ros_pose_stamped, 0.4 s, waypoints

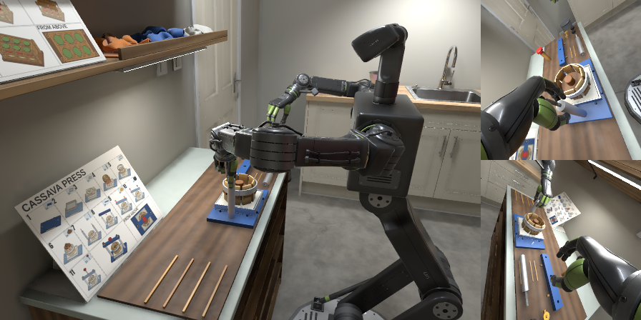R 392 -332 242, 17 22 -96, 56 78 27, 40, tips 15 19 124, 23 75 125, 7 75 125, -10 40 66, -21 40 59. L 465 103 170, -1 1 -100, -28 96 1, 30, tips 15 -24 124, 24 -69 125, 7 -69 125, -10 -40 66, -21 -39 59. Base. Camera 161 1078 699, 25 -88 -40, -96 -27 0
right_pose: {position: {x: 0.3919, y: -0.3317, z: 0.2422}, orientation: {x: 0.304, y: 0.943, z: 0.130, w: 0.047}}
right_gripper: {position: 0.0403}
right_thumb: {thumb_x: 0.0153, thumb_y: 0.0193, thumb_z: 0.1242}
right_index: {index_x: 0.0231, index_y: 0.0747, index_z: 0.1253}
right_middle: {middle_x: 0.0066, middle_y: 0.0746, middle_z: 0.1254}
right_ring: {ring_x: -0.0098, ring_y: 0.0401, ring_z: 0.0659}
right_little: {little_x: -0.0215, little_y: 0.0395, little_z: 0.0593}
left_pose: {position: {x: 0.4646, y: 0.1033, z: 0.1704}, orientation: {x: 0.142, y: -0.990, z: -0.006, w: 0.004}}
left_gripper: {position: 0.0298}
left_thumb: {thumb_x: 0.0154, thumb_y: -0.0244, thumb_z: 0.1241}
left_index: {index_x: 0.0237, index_y: -0.0692, index_z: 0.1253}
left_middle: {middle_x: 0.0066, middle_y: -0.0693, middle_z: 0.1250}
left_ring: {ring_x: -0.0097, ring_y: -0.0403, ring_z: 0.0657}
left_little: {little_x: -0.0210, little_y: -0.0393, little_z: 0.0595}
base: {forward: 0.0000, left: 0.0000, turn_left: 0.000}

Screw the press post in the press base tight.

right_pose: {position: {x: 0.3917, y: -0.3320, z: 0.2426}, orientation: {x: 0.304, y: 0.943, z: 0.130, w: 0.047}}
right_gripper: {position: 0.0409}
right_thumb: {thumb_x: 0.0154, thumb_y: 0.0194, thumb_z: 0.1243}
right_index: {index_x: 0.0231, index_y: 0.0752, index_z: 0.1250}
right_ring: {ring_x: -0.0098, ring_y: 0.0411, ring_z: 0.0648}
right_little: {little_x: -0.0212, little_y: 0.0395, little_z: 0.0587}
left_pose: {position: {x: 0.4644, y: 0.1032, z: 0.1710}, orientation: {x: 0.375, y: -0.927, z: -0.004, w: 0.003}}
left_gripper: {position: 0.0300}
left_thumb: {thumb_x: 0.0154, thumb_y: -0.0239, thumb_z: 0.1241}
left_index: {index_x: 0.0241, index_y: -0.0699, index_z: 0.1254}
left_middle: {middle_x: 0.0066, middle_y: -0.0693, middle_z: 0.1249}
left_ring: {ring_x: -0.0093, ring_y: -0.0391, ring_z: 0.0644}
left_little: {little_x: -0.0212, little_y: -0.0393, little_z: 0.0586}
base: {forward: 0.0000, left: -0.0001, turn_left: 0.000}
